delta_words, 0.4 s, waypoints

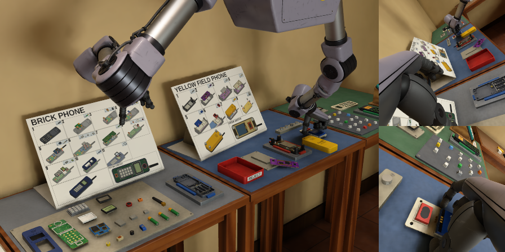R 502 763 1836, -4 100 5, 86 1 51, 35, tips 15 12 112, 24 81 114, 5 44 71, -11 40 64, -27 38 57. L -176 474 1341, 14 98 11, -64 17 -75, 96, tips 15 12 123, 26 -105 124, 5 -106 125, -16 -106 122, -40 -102 103. Base. Camera 767, -1 36 93, 100 3 0

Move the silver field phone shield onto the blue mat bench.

R left 15 up 51 near 18 tipnear 1 open 1t500500500i500500500m500500503r500500502l500499501 Lt500500500m500500500
